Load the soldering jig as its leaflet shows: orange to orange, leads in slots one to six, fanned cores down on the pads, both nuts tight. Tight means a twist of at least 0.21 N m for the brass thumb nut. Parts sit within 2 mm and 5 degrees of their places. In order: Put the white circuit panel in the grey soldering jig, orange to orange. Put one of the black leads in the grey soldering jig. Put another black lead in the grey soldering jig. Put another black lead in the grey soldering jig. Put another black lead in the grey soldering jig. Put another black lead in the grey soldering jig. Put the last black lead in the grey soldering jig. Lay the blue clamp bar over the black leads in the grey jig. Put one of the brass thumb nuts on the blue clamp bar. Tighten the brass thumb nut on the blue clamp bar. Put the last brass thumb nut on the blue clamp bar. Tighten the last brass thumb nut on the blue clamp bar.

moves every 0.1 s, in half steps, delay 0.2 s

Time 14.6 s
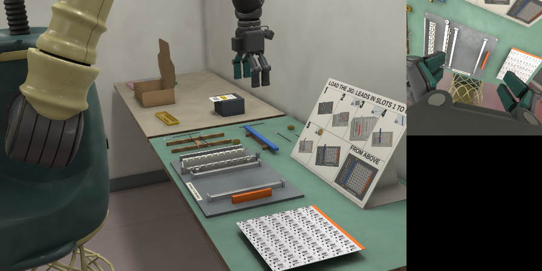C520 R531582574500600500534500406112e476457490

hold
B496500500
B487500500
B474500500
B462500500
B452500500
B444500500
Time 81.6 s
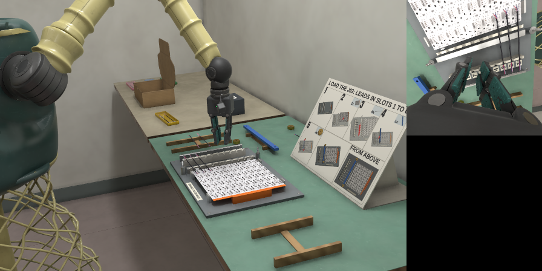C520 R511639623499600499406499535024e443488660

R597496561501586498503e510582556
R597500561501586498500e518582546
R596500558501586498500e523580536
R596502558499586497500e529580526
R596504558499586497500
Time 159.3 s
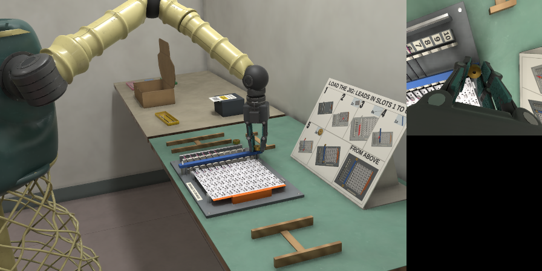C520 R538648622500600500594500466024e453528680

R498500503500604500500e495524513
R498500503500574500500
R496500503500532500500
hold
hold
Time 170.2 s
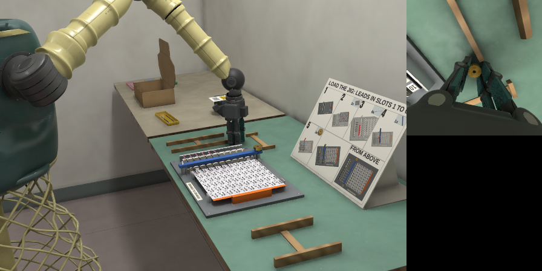C520 R522659670500600500545500589024e442512680

hold
R500462500500496500500
R498424499500490500500
R490396485500476500500e463426472
R477398467500456500500e467410452
R466428442500430500500e489406425
R454464422499410502500e514412402
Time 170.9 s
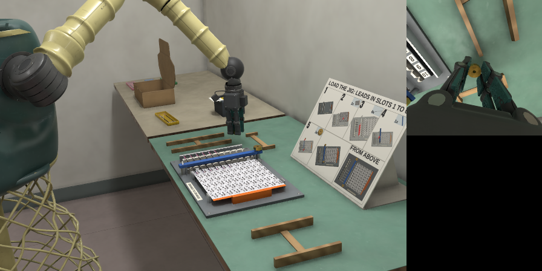C520 R521646668501600500537500593024e437503677

R449484412499398502500e529416383
R446488408499394502500e533422372
R445490410500394500500e533430367
R445492410498394499500e532442365
R448496416497400501500
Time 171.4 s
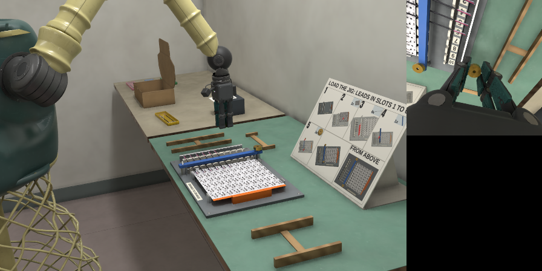C520 R510635648501600501457500590024e440479649

R451500420499408502500
R454502423499412502500
R455504424498412499500
R454506426498412499500
R453508428498412499500
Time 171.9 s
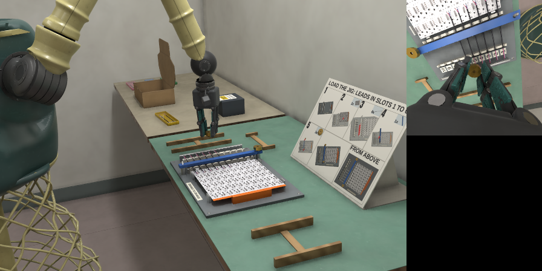C520 R496634626500600502402500520024e446467617

R456510427497414501500
R458512428497416501500
R459516431497418501500
R467522445498430499500
R479530468500454500500
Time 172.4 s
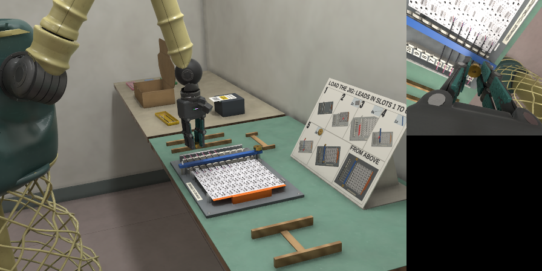C520 R484637606500600502418501443024e447464604

R492528486499476502500
hold
hold
hold
hold
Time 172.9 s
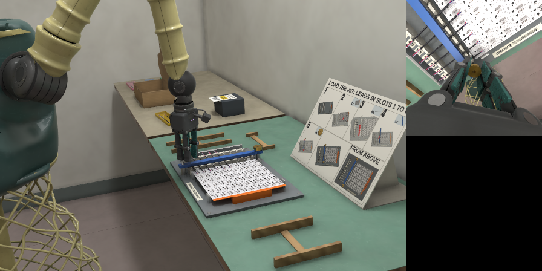C520 R479643598499600501445501416024e453468597

hold
hold
hold
R485500510499500497500
R471502518e492498527
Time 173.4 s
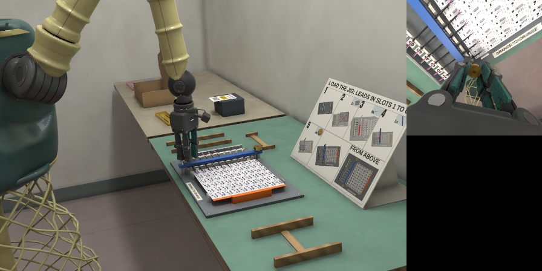C520 R479643598499600501445501416024e453468598

R474504518e495502525
R484506512e504504509
R494510503e510508499
R497514501e515510494
R499514502e517512494
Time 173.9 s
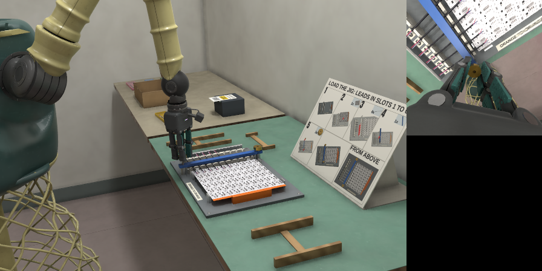C520 R474644602500600501445501416024e453468602

R500512500e516512495
R500508500e511508497
Re503504499
hold
hold
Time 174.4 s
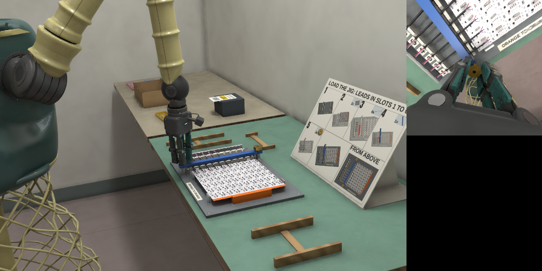C520 R474647601500600501445501416024e456470601

R499504502500550500500
R499504502500600500500
R499504502500620500500
R499504502502620501500
R499504502502622501500
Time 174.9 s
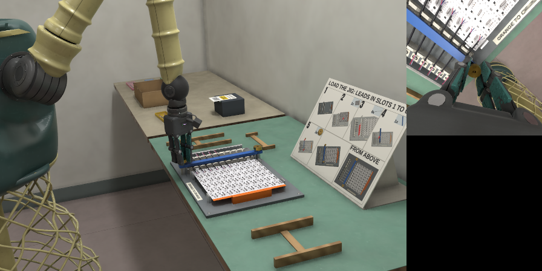C520 R474647601500600501419501441024e455470603

R499504502502622501500e499506531
R499504502502622501500e497508542
R499504502502622501500e493512562
R499504502502622501500e488518583
R499504502499620502500e484526599
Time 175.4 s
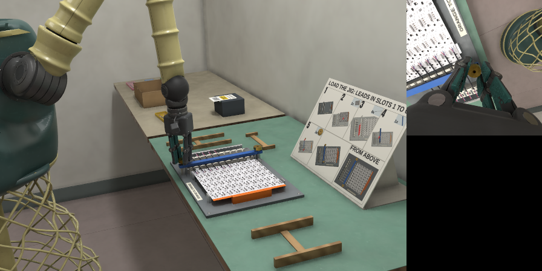C520 R474647601500600501412500547024e454471613

R498504503499616502500
R498504503502614501500
R498504503502608501500
R498504503502606501500
R498504503502606501500
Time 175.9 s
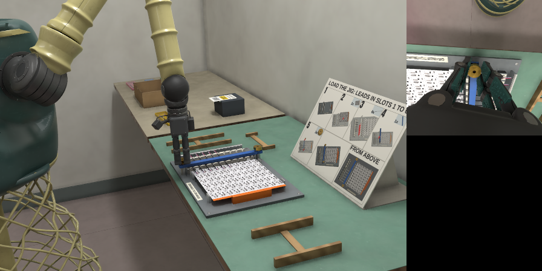C520 R474647601501600501501499600024e449477636

R498504503502606501500
R498504503502606501500
R498504503502604501500
R500504504502604501500
R500504504502604501500e500512516
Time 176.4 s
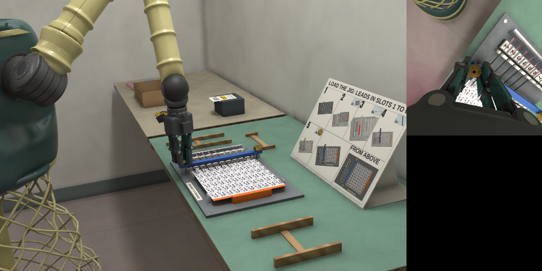C520 R474647601501600500584499555024e445483650

R500504504502606501500
R500504504504606500500
R500504504503606499500
R500504504502606501500
R500504504502606501500
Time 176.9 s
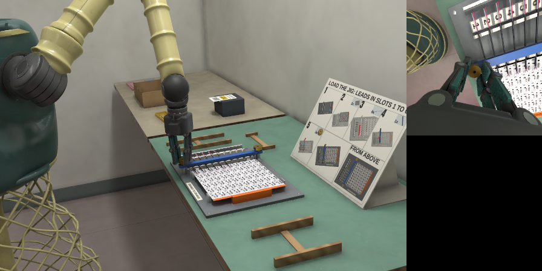C520 R474647601500600500592500462024e444486656

R500504504502598501500
R500504504502562501500
hold
hold
hold
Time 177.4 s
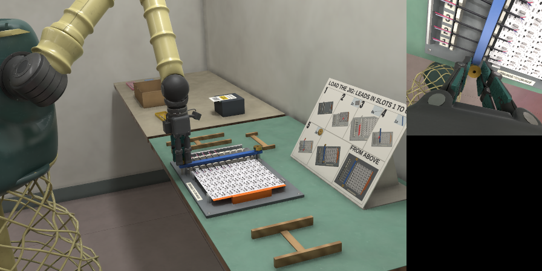C520 R474647601500600500531500405024e443489660

R500500500500500500500
hold
hold
hold
hold
hold
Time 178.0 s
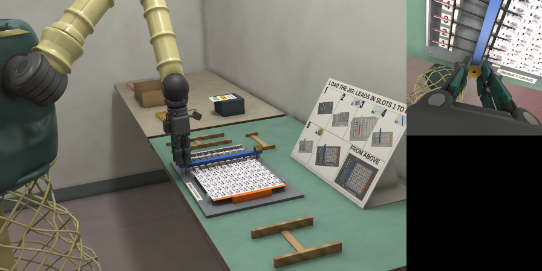C520 R474647601500600500531500405024e443489660

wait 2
R499500502502462501514
R499502502502424501510
R499502502501406498500
R499502502501400498500
R499500502500396500500
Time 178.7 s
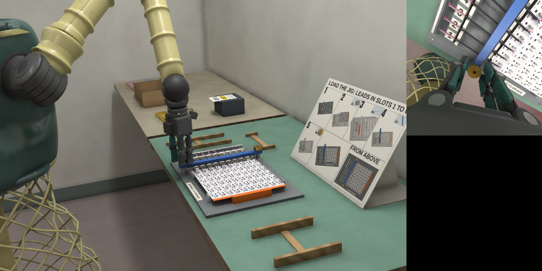C520 R474647601500600500563500422034e443488659

R500500500498396499500e503488483
R500498500498394499500
R498498499500396500500
R500498500500396500500
R500500500498396499500
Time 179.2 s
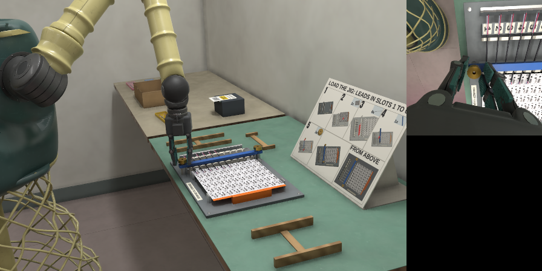C520 R474647601500600501600500508034e445486654

R499500502498394499500e509482468
R497498501500394500500
R500498500500396500500
R500500500501396498500
R499500502501396498500
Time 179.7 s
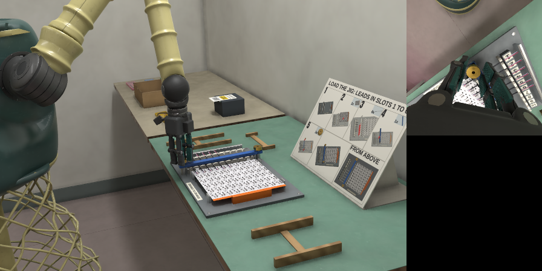C520 R474647601500600501548500588034e447481647

R498498499498394499500e512478445
R501498498498392499500
R500498500500390500500
R498500499500388500500e519476410
R498500499498386499500
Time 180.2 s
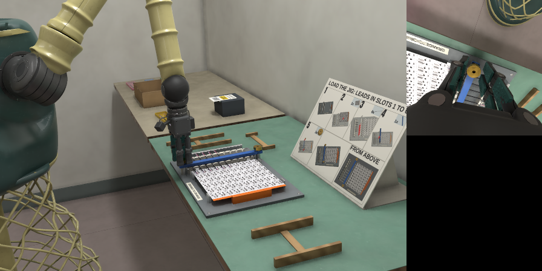C520 R474647601500600501453500588034e450476632

R500498500498384499500
R500498500500400500500
R499498502500444500500
hold
R499500502
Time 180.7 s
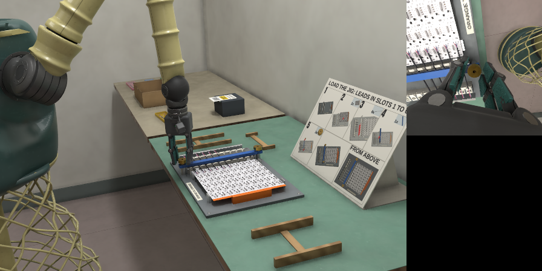C520 R474647601500600501400500508034e454471610

hold
R500500500500514500480
R500500500500556500500
R499500502500594500500
R499498502500610500500e486514575
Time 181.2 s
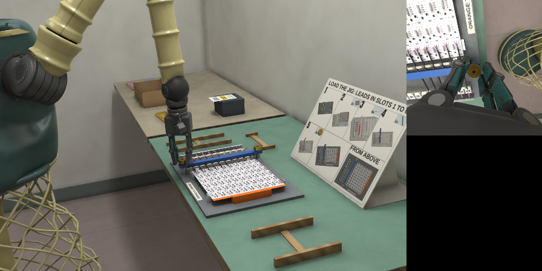C520 R474647601500600501403500525025e454471613

R499498502502614501500
R499498502502614501500
R499500502500612500500e476528592
R499500502500610500500
R499500502500608500500
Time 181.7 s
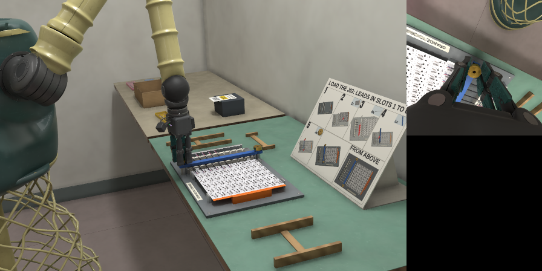C520 R474647601500600501464499593024e450475631

R499500502500606500500e488520550
R499500502502602501500
R499500502502602501500
R498500503502604501500
R498500503500602500500
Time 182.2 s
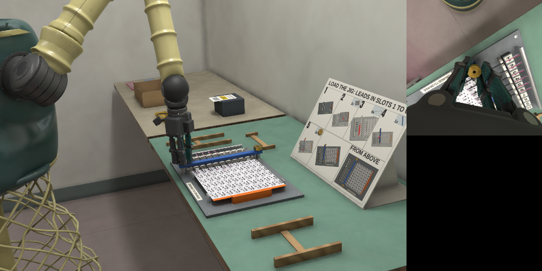C520 R474647601500600501559499581024e446482647

R498500503502602501500
R498500503502588501500
R498500503502560501500
R498500503502540501500
R498500503502536501500
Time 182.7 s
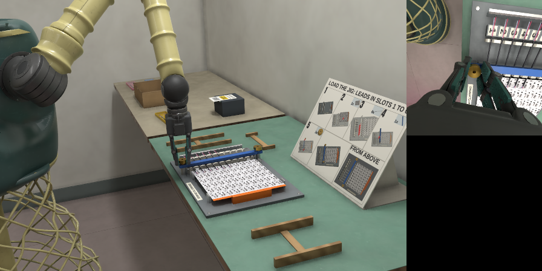C520 R474647601501600500600499503024e444486656

R498500503502534501500
R498500503502532501500
R498500503502536501500
R498500503502560501500e503500499
R498500503502586501500
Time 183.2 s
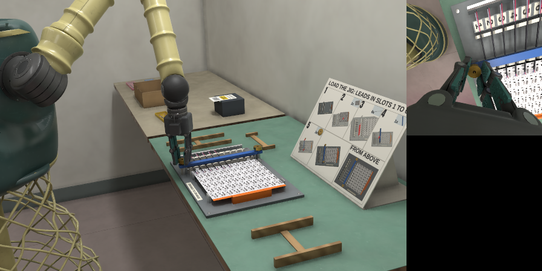C520 R474647601500600500596499474024e443487658

R498500503502598501500
R498500503503600499500
R498500503503602499500
R498500503503602502500
R498500503503594502500
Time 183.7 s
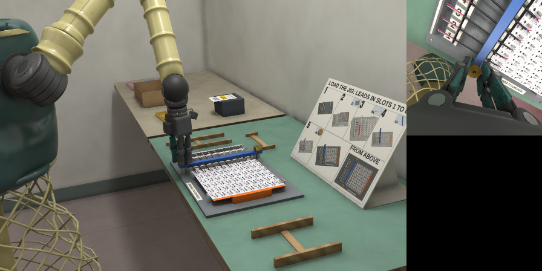C520 R474647601501600500546499411024e443489661

R498500503503566499500
R498500503503542499500
R499500502503534499500
R499500502503534499500
R498500503503534499500
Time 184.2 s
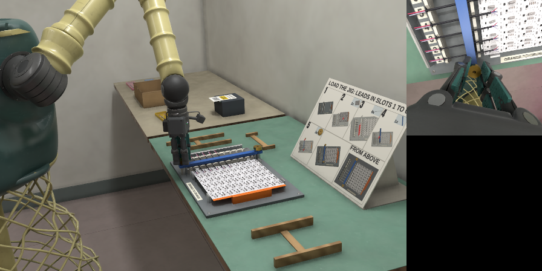C520 R474647601500600499482500402024e442491663

R498500503503534499500
R498500503503524499500
hold
hold
R500500500500500500500
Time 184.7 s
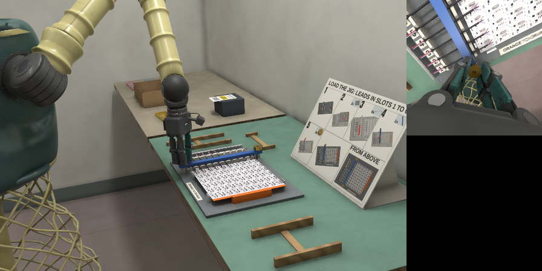C520 R474647601500600499456500410024e442492664

hold
hold
hold
hold
R500500500500500500500
hold
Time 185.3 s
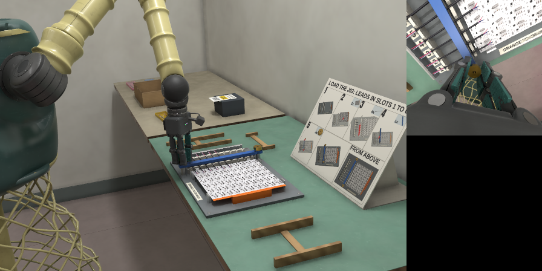C520 R474647601500600499456500410024e442492664

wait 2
R499500502503466499514
R499500502503436499510
R499500502500424500500
R499498502500412500500
R499498502500402500500
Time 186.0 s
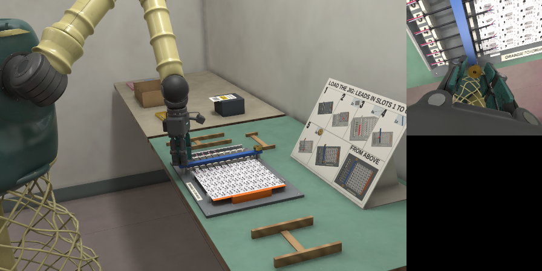C520 R474647601500600501492501400034e443491662

R500500500498400499500
R500500500498398499500e502490488
R500498500498398499500
R498498499500396500500
R498500499500396500500
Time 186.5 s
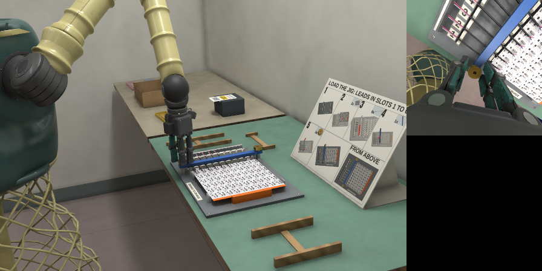C520 R474647602500600501569500428034e443489660

R499500502498396499500
R499500502498398499500
R500500500500398500500e508486477
R500500500500398500500
R500500500500398500500
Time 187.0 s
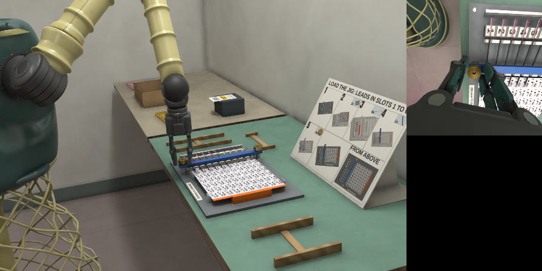C520 R474647602500600500599500516034e444487657

R498498499498396499500
R497498501499396497500
R500500500501398498500
R501500498500398500500e511484465
R500500500498398499500
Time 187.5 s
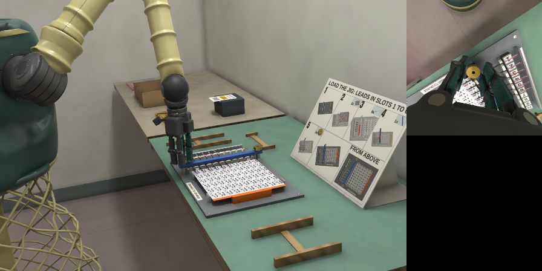C520 R474647602501600501543499590034e446483650

R499498502498396499500e511480456
R499498502500394500500
R498500499500392500500
R501500498498390499500e516476426
R500498500498388499500
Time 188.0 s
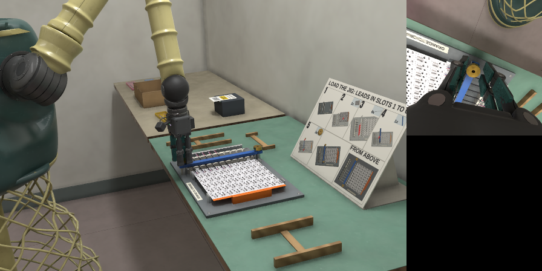C520 R474647602500600501450499586034e449478639

R498498499500388500500
R498500499500404500500
R499500502500448500500
hold
hold
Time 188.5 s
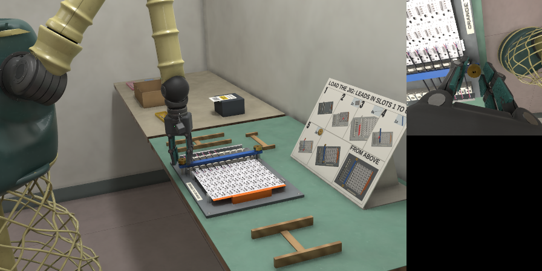C520 R474647601500600501400500508034e454472616

hold
R501500498500550500480e494508536
R500500500500598500500
R498500503500612500500
R499498502500612500500
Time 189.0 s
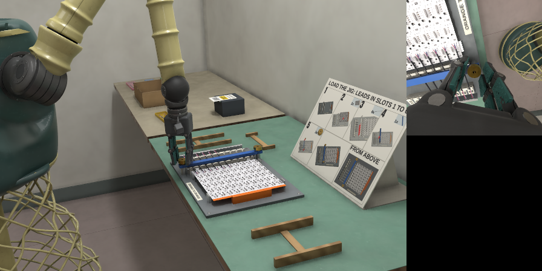C520 R474647601500600501405500532028e453472619

R499498502502610501500e481526574
R499498502502608501500
R499500502500606500500
R499500502500606500500e490518543
R499500502502606501500
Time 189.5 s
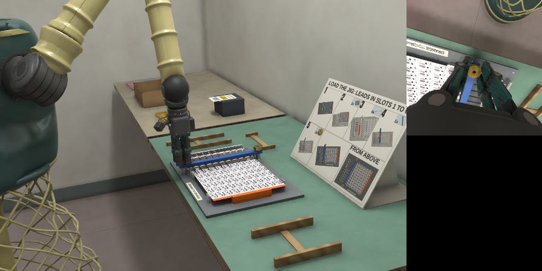C520 R474647601500600501478500598024e448479641

R499500502502604501500
R499500502502602501500
R498500503502602501500
R498500503502602501500
R498500503502602501500e495508513
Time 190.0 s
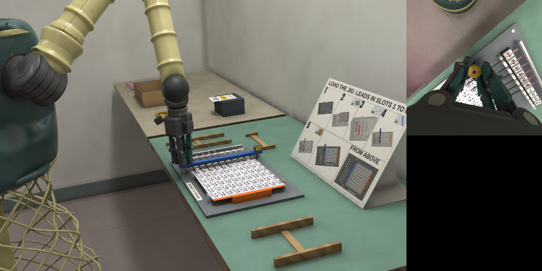C520 R474647601500600500569500573024e446484652

R498500503502602501500
R498500503503584499500
R498500503503556499500
R498500503502540501500
R498500503500534500500
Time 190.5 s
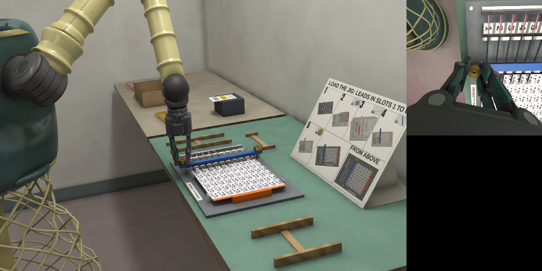C520 R474647601500600500600500492024e444488657

R498500503500534500500
R498500503502534501500
R498500503503536499500
R498500503503556499500
R498500503502582501500
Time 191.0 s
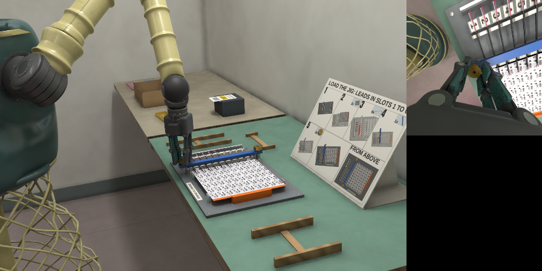C520 R474647601500600500593500463024e443489659

R498500503502598501500
R498500503502602501500e501502503
R498500503502602501500
R498500503503600499500
R498500503503600499500
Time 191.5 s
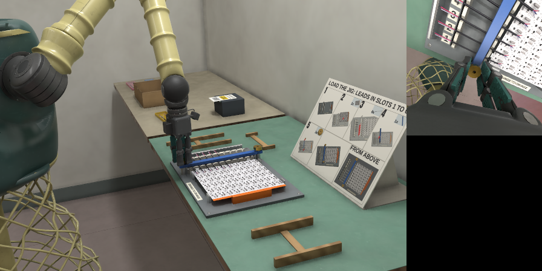C520 R474647601500600500537500407024e443490661

R498500503503602499500
R498500503504602500500
R498500503504576500500
R498500503503534499500
hold
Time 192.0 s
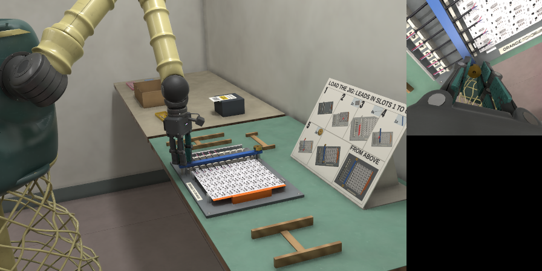C520 R474647601500600500448500415024e442492664

hold
R499500502500500500500
hold
hold
hold
R500500500500500500500
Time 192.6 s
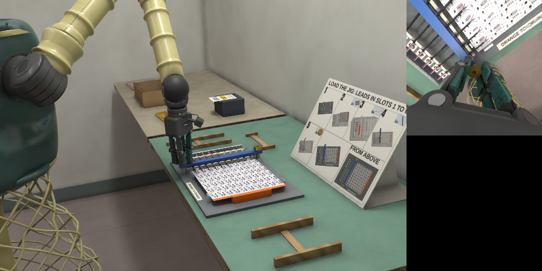C520 R474647601500600499440500420024e442492664

hold
hold
hold
R500500500500500500500
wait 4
R499500502502466501514
R499500502502432501510
R498500503500420500500
R499498502500412500500
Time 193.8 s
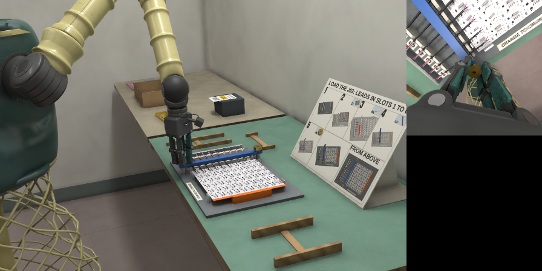C520 R474647601500600500448500415024e442492663

R499498502500404500500
R500500500500398500500
R500500500500398500500
R500498500501398498500
R498498499499398497500
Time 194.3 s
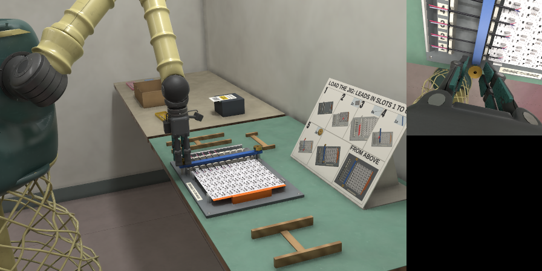C520 R474647602500600501530501405034e443490661

R498500499498398499500
R499500502498398499500e503490486
R499500502500400500500
R498500499500400500500
R500500500498398499500
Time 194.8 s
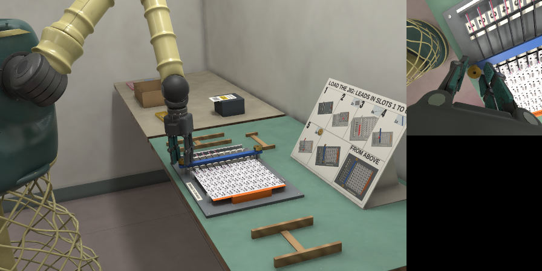C520 R474647602500600501595500470034e444488658

R500498500498398499500e505486480
R500498500500398500500
R500500500500398500500
R500500500500398500500
R499500502498398499500
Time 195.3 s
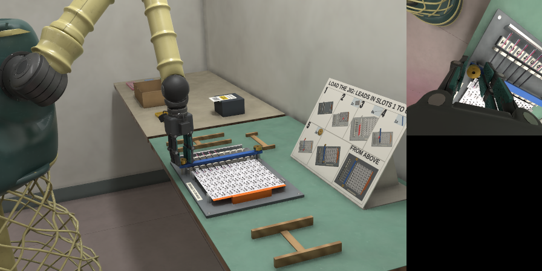C520 R474647601500600501580500559034e445485652

R498498499499396497500
R498498499501396498500e510480457
R498500499500394500500e511480451
R500500500498394499500
R500498500498392499500e513478443
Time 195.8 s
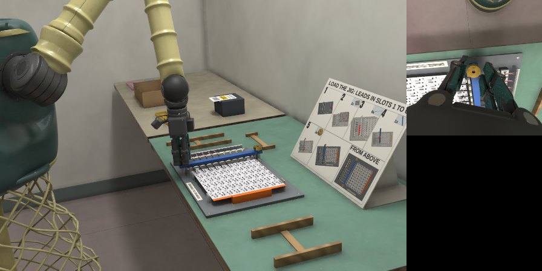C520 R474647601501600501497499600034e447481644

R500498500500390500500e519476430
R500500500500388500500e521476418
R500500500500386500500e520476408
R499500502498408499500
R499500502498450499500
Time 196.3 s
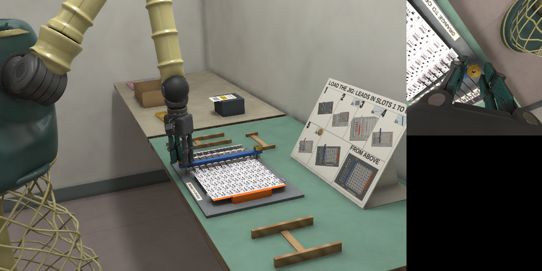C520 R474647601500600501413500549034e452474627

hold
hold
hold
R498498499502550501480
R498500499502598501500
